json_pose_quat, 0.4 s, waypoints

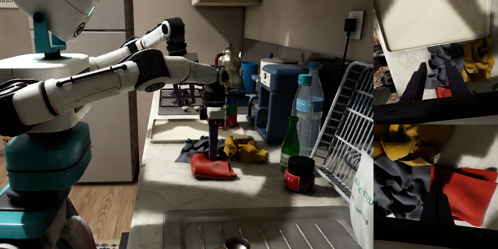R 530 59 29, 0 0 -100, 1 -100 0, 2. L 451 224 171, 18 1 -98, 98 0 18, 39. Base. Camera 389 -973 446, 5 96 -29, 100 -5 0
{"right": {"position": [0.530, 0.059, 0.029], "rotation": [0.000, 1.000, 0.003, 0.000], "gripper": 0.002}, "left": {"position": [0.451, 0.224, 0.171], "rotation": [0.061, 0.703, 0.706, 0.065], "gripper": 0.039}, "base": [0.000, 0.000, 0.000]}

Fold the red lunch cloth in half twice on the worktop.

{"right": {"gripper": 0.022}}
